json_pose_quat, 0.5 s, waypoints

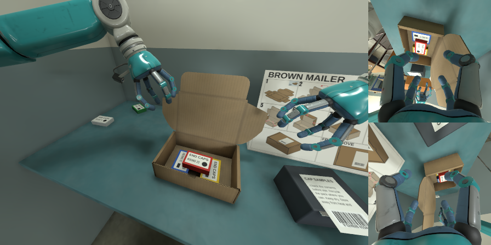R 471 -132 961, -1 57 -82, -49 72 50, 85, tips 0 -52 123, 46 0 123, 0 46 123, -46 0 123. L 447 207 993, 1 -47 -88, 54 75 -39, 68, tips 0 44 124, 37 0 123, 0 -38 124, -36 0 123. Base. Head 21 35. Camera 159 31 1141, 77 29 -57, 35 -94 0
{"right": {"position": [0.471, -0.132, 0.961], "rotation": [0.069, -0.241, 0.924, 0.289], "gripper": 0.085, "thumb": [0.000, -0.052, 0.123], "index": [0.046, 0.000, 0.123], "middle": [0.000, 0.046, 0.123], "ring": [-0.046, 0.000, 0.123]}, "left": {"position": [0.447, 0.207, 0.993], "rotation": [0.073, 0.269, 0.933, -0.229], "gripper": 0.068, "thumb": [0.000, 0.044, 0.124], "index": [0.037, 0.000, 0.123], "middle": [0.000, -0.038, 0.124], "ring": [-0.036, 0.000, 0.123]}, "base": [0.000, 0.000, 0.000], "head": [0.361, 0.603]}

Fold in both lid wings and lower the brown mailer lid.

{"right": {"position": [0.515, -0.111, 0.959], "rotation": [0.096, -0.184, 0.896, 0.392], "gripper": 0.046, "thumb": [0.000, -0.033, 0.123], "index": [0.024, 0.000, 0.123], "middle": [0.000, 0.024, 0.123], "ring": [-0.023, 0.000, 0.123]}, "left": {"position": [0.506, 0.274, 0.958], "rotation": [0.102, 0.180, 0.894, -0.398], "gripper": 0.029, "thumb": [0.000, 0.020, 0.123], "index": [0.020, 0.000, 0.123], "middle": [0.000, -0.020, 0.123], "ring": [-0.019, 0.000, 0.123]}, "head": [0.360, 0.604]}
